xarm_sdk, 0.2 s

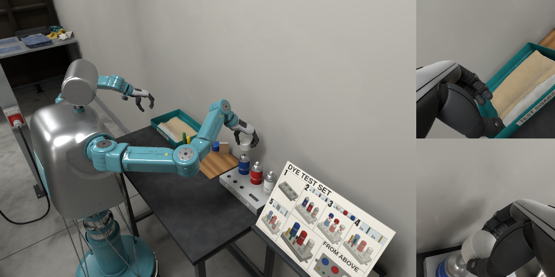R 637 -383 209, 10 9 -99, 68 -74 0, 40, tips 15 18 124, 21 73 125, 4 74 125. L 460 230 191, 14 -1 -99, -99 9 -14, 33, tips 15 -23 124, 21 -71 125, 4 -71 125. Base. Camera -149 -1219 1038, 47 67 -57, 80 -60 -4
right.set_servo_cartesian([636.7, -383.1, 208.5, 179.8, -7.7, 42.6])
right.set_gripper_position(356)
right.move_thumb(15.1, 18.4, 124.0)
right.move_index(20.7, 73.5, 124.9)
right.move_middle(3.8, 73.8, 125.2)
left.set_servo_cartesian([459.7, 229.7, 191.5, -172.1, 0.0, -95.2])
left.set_gripper_position(290)
left.move_thumb(14.9, -22.9, 124.1)
left.move_index(21.0, -70.6, 125.2)
left.move_middle(4.4, -70.8, 124.9)
base.move(0.0, 0.0, 0.0)

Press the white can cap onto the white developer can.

right.set_servo_cartesian([635.8, -420.9, 208.8, 179.9, -7.7, 45.1])
right.set_gripper_position(224)
right.move_thumb(17.5, 49.7, 114.9)
right.move_index(20.1, 53.5, 119.9)
right.move_middle(4.2, 62.0, 121.9)
left.set_servo_cartesian([459.7, 229.6, 191.4, -172.1, 0.1, -95.2])
left.set_gripper_position(293)
left.move_thumb(14.9, -23.0, 124.1)
left.move_index(20.7, -70.5, 125.2)
left.move_middle(4.4, -70.7, 124.9)
base.move(0.0, 0.2, 0.0)
